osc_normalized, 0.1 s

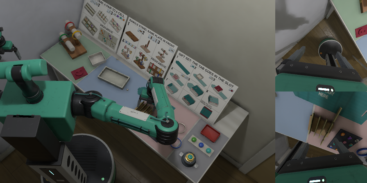R 205 -525 94, -23 25 -94, -16 -96 -22, 89. L 419 298 297, 0 0 -100, 0 -100 0, 110. Base. Camera -542 -501 1456, 53 2 -85, 2 -100 -1

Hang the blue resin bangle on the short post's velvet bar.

[-0.106, -0.104, -0.017, 0.002, 0.079, -0.044, -0.61, 0.000, 0.000, 0.000, 0.000, 0.000, 0.000, -1.00, 0.000, 0.000, 0.000]
